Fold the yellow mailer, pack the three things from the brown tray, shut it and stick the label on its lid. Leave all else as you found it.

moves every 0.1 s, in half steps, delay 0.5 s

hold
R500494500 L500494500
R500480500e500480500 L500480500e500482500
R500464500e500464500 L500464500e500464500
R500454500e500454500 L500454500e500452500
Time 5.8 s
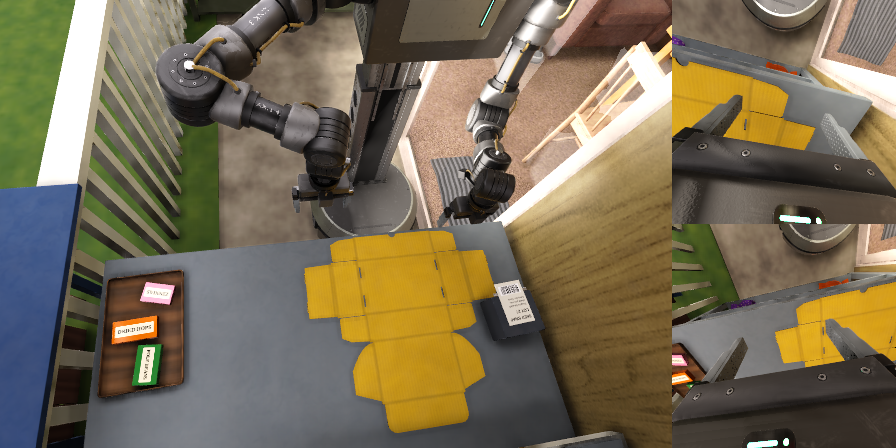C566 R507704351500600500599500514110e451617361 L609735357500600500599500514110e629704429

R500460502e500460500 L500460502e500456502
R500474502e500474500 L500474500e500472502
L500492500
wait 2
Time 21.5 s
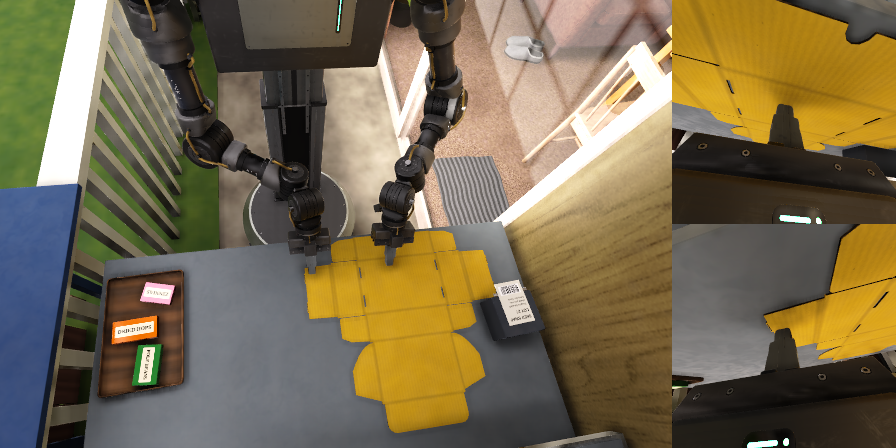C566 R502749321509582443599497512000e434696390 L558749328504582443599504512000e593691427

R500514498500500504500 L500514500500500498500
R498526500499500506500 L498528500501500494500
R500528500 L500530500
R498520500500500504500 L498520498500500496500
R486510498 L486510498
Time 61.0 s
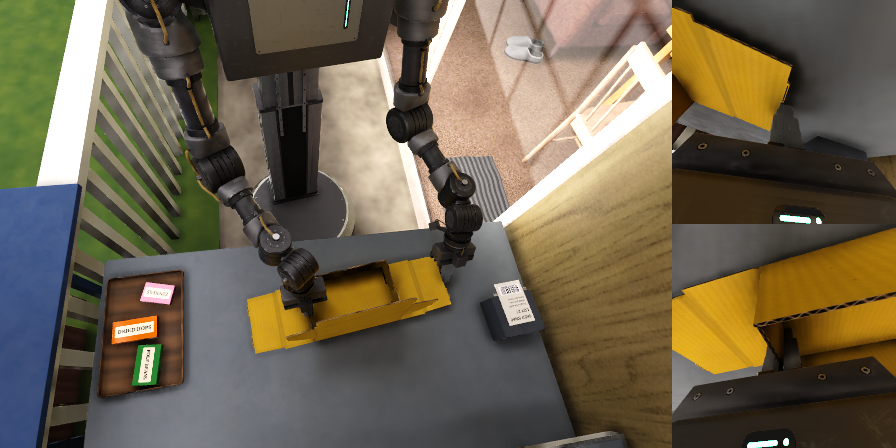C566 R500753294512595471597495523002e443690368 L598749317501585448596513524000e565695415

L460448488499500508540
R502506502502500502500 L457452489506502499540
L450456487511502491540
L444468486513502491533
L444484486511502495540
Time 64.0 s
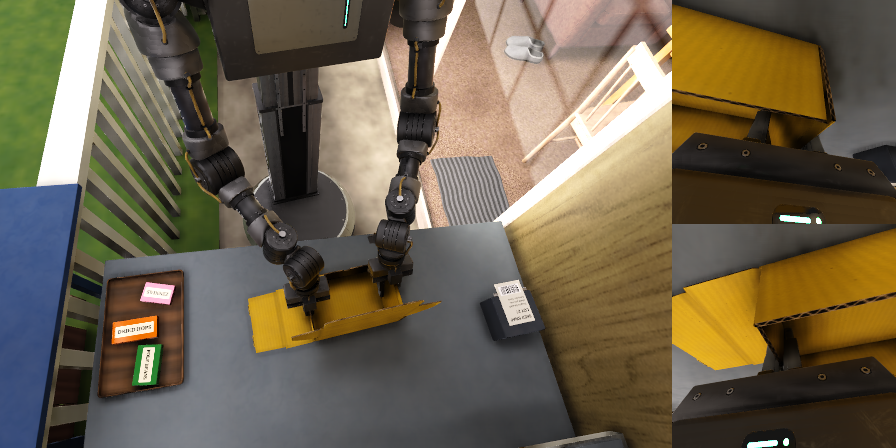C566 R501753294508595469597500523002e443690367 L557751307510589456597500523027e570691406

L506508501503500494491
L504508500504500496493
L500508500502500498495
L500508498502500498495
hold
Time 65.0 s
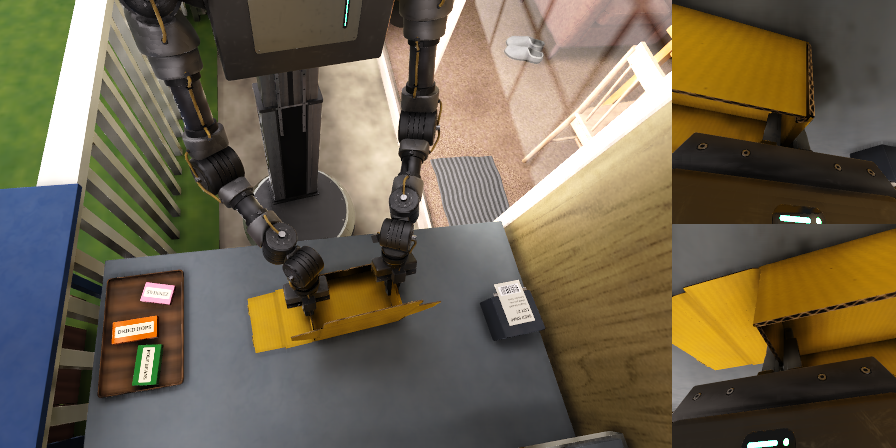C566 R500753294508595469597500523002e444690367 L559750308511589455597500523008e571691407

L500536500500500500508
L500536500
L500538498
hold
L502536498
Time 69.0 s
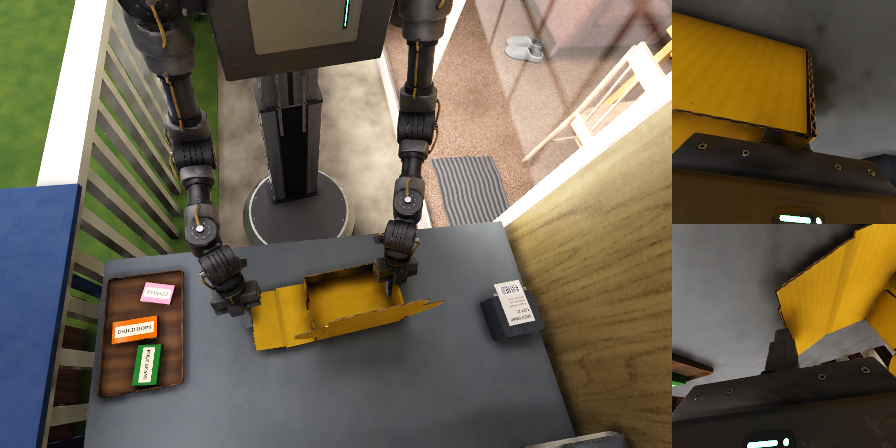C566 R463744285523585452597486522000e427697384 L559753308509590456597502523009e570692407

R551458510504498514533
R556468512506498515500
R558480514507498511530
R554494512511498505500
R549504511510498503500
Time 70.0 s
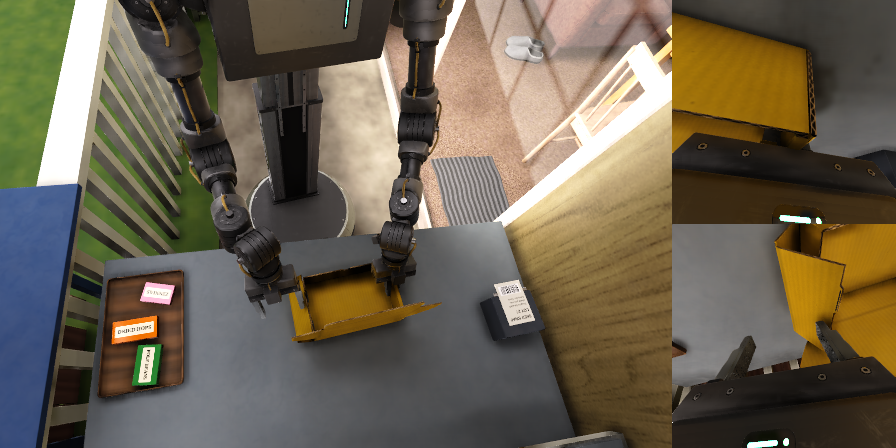C566 R487726291521590461597488523085e440695378 L559753308510590457597500523009e570691407

R531532507497498508500
R519534506497500508500
R510532503499500508494
R504532502501500506500
R506534501500498504481
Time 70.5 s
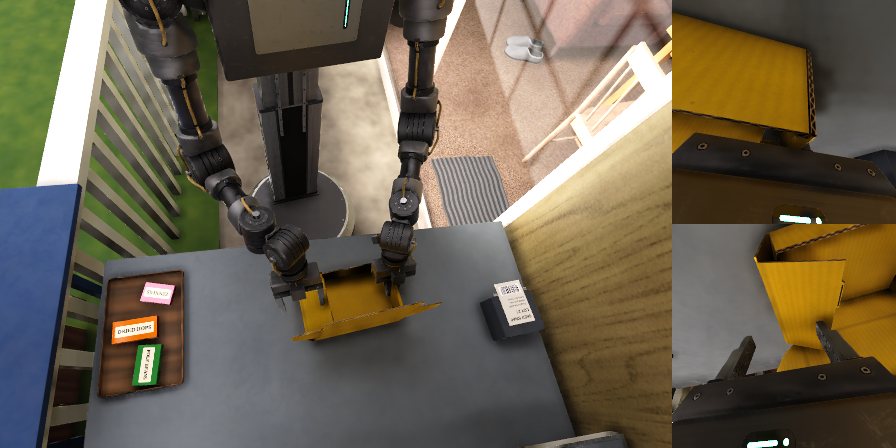C566 R498730293515591460597494523085e437692370 L559753308510590457597500523009e570691407

R506534501
R504538502500500502480
R506540501498500500500
R502544502498500500487 L502502496
R500544498496500500500
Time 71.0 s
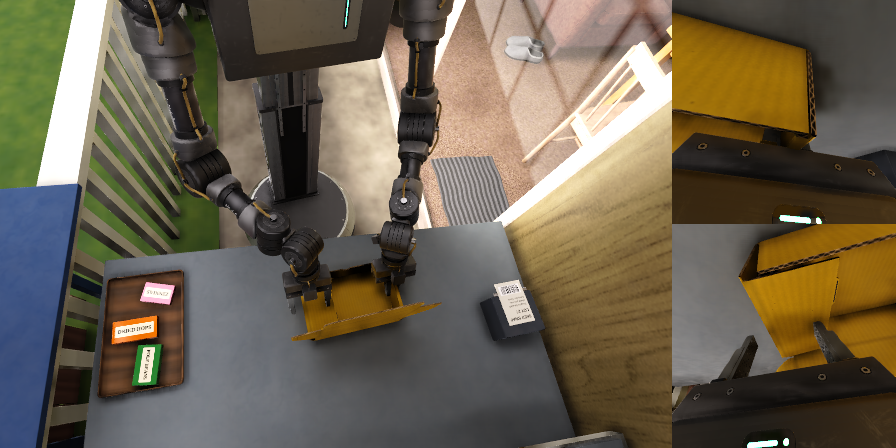C566 R502737294510590459597500523066e436690365 L559753308510590457597500523009e570691406

R498548498496500500496
R496538498
R498522500500500498486
R494508499
R492506499500498500490
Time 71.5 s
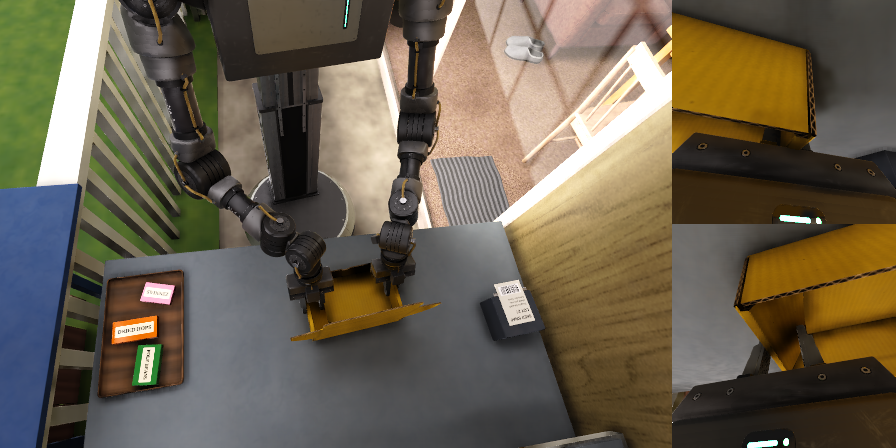C566 R503746295510590457597500523035e435690364 L558753308510590457597500523009e570691407

R492506499500498504490
R492508499500500504490
R494508499500500504492
R496508500500500504494
R500508500500500502495
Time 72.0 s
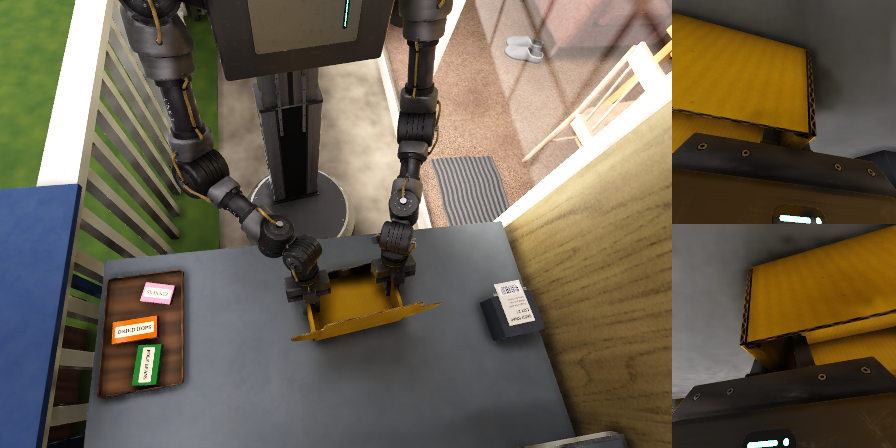C566 R502751294512589456597498523019e434690365 L559753308510590457597500523009e570691406

hold
hold
R500518500500500500508
R500526500
R500534500
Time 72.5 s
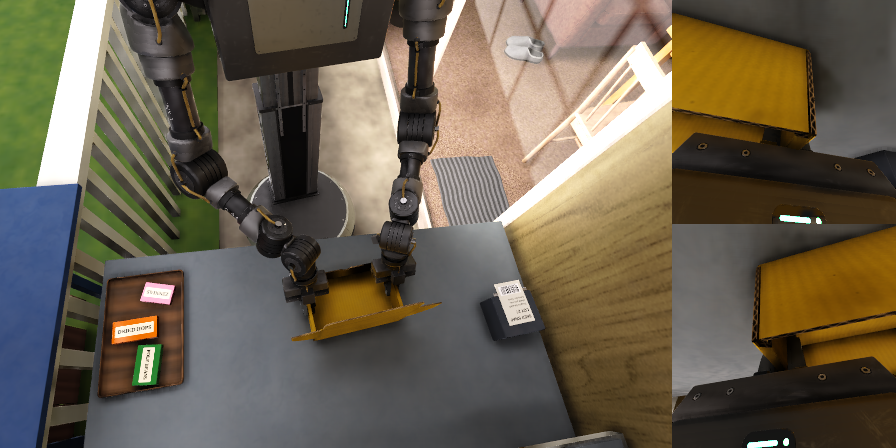C566 R500751294510589455597500523008e433690364 L559753308510590458597500523009e570691406

R500540500502500500508
R500538500
R500540500
hold
R500538498
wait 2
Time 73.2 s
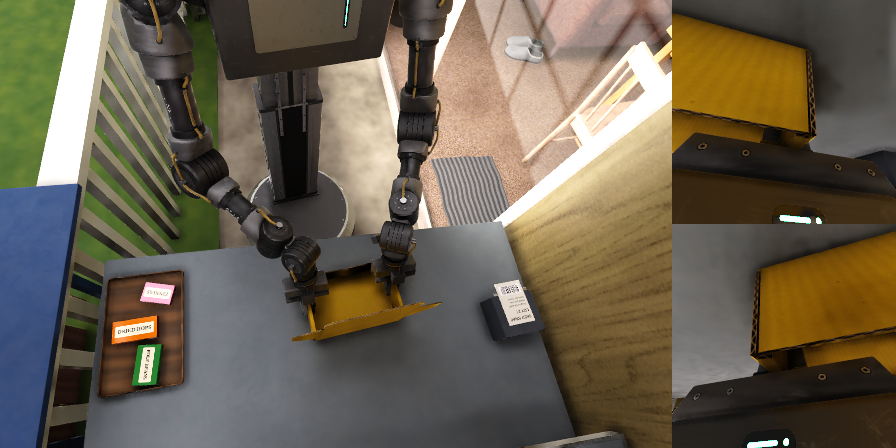C566 R501753294510589456597500523010e435690364 L559753309510590458597500523009e570691406

hold
R500520496496500498505e489498495 L499502492496502498505
R502506496 L501500492
R504492496 L501490494
R499482494 L497480490
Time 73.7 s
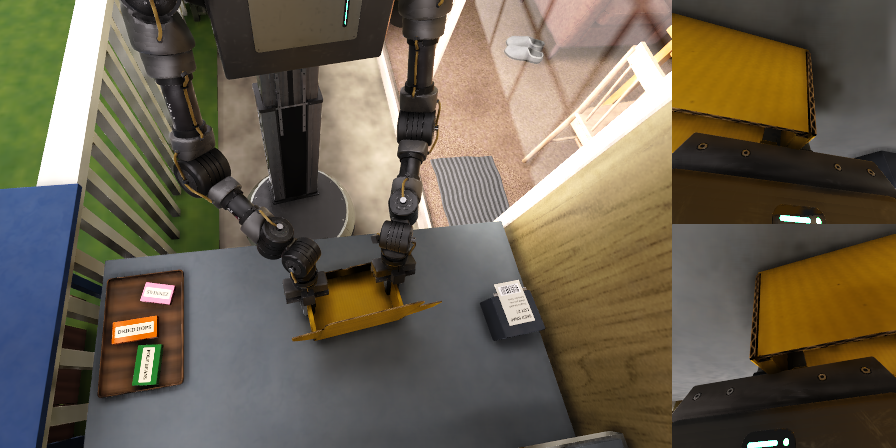C566 R501753294510590457597500523009e435690364 L559753309511590458597500524009e569691406

R474482479 L471482475
R444488462498502500500 L443490454500502500500
R426496448 L425496438500504502500
R423502444500504500500 L422498434500504500500
R426502446500504500500 L425500436500504500500
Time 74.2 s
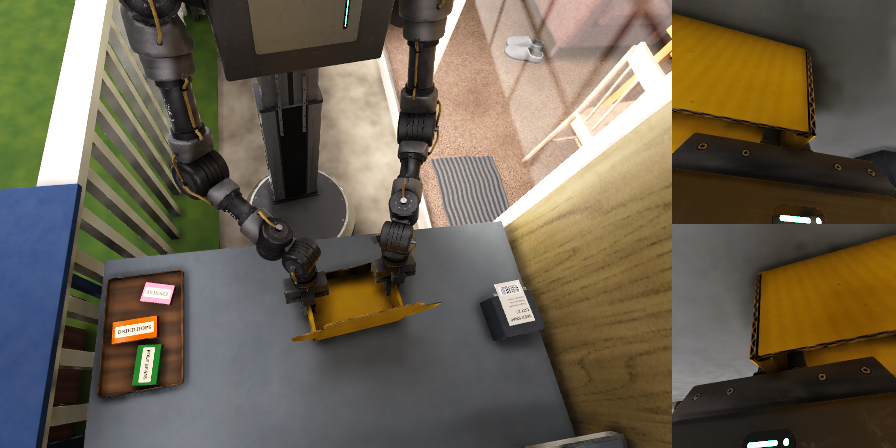C566 R501753294510590457597500523009e433690364 L559752308511589456597499523009e570692407

R430500451498504500500 L429500443500504500500
R457508471 L454508465
R483518490 L481518488
R500516500 L498518500
L502508502500500502500
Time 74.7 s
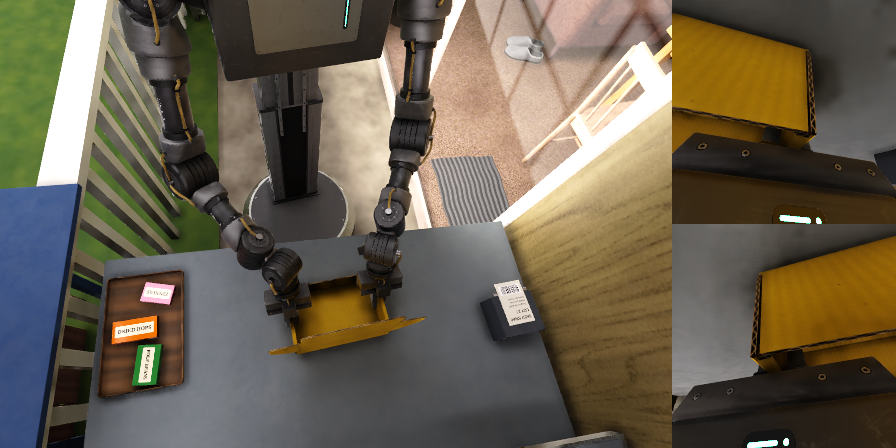C566 R486751283509589456598500521009e427689362 L544751295510589456598499521009e559685391

hold
L502506500
hold
R500504500496500498521 L502502500498500498521
R498502500 L506500501
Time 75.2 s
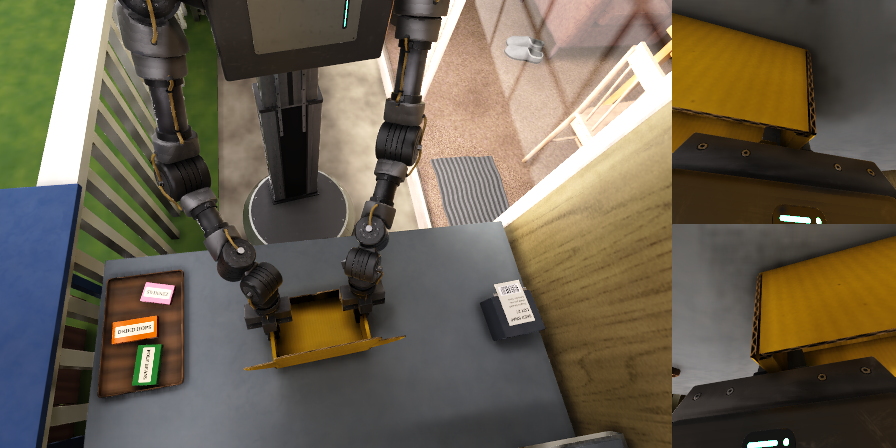C566 R478753278508589456598500519009e425688360 L536753289509589455598500519009e553680384

R496480500500500500519 L506478501502500500523
R498444500504500502500 L504442502506500501500e521504506
R500404498504500502500 L504406500502500502506
R496384500 L513394505496498498500
R468398498502502500507 L528404517482496504500
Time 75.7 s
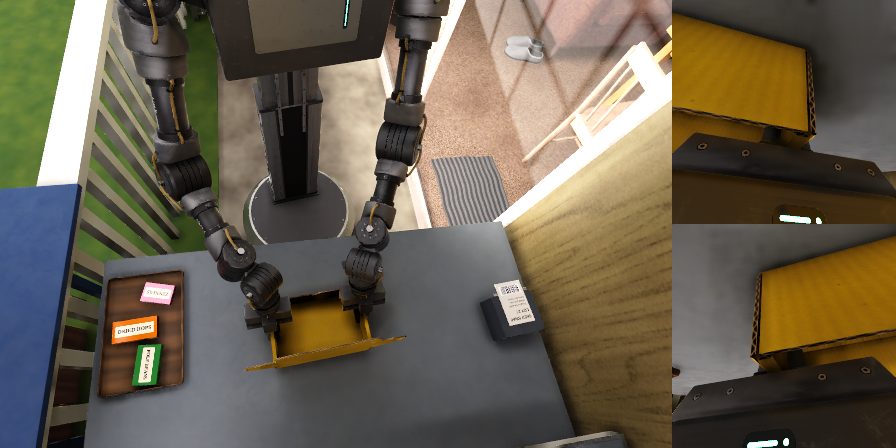C566 R478753278509589456598500519020e425688360 L536753289509589456598500519009e553680385

R424440490504504500500 L552426535463494514500
R388480484506506501508 L574446548449492526505
R375500484506508501500 L582458553443490530500e563556650
R371508484506508501507e474498499 L569468545452492525500
R371512482506508501500 L537484524473496513500
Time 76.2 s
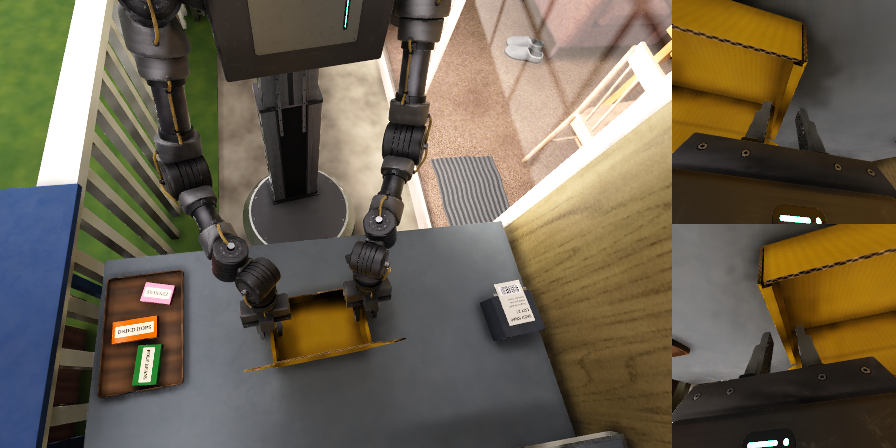C566 R477734277508590458598500519038e428689363 L538734290509589455598500520035e560684389

R371512480506508501507
R367514478506508501500 L500502498
R369512480506506501507
R371508484506506501500
R376506485504508502507
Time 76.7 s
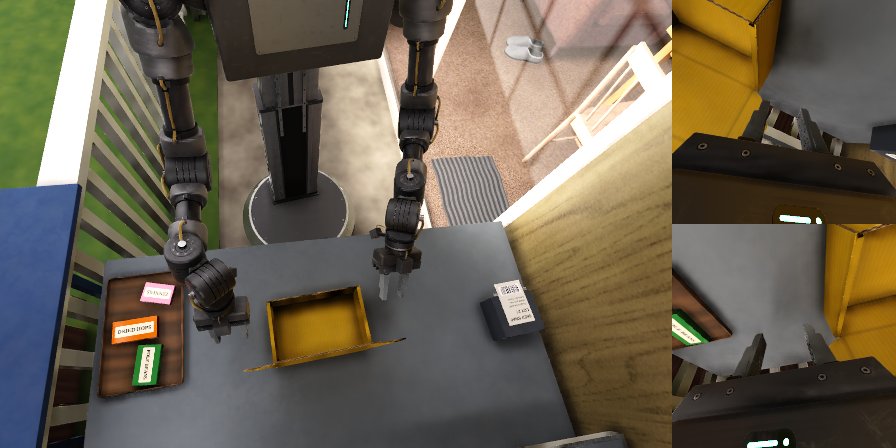C566 R449730274506592462599500514054e424690364 L555722301497566425594528520040e572695418

R380508485504508502500
R406508486504506502500
R445504492
R480502498
hold
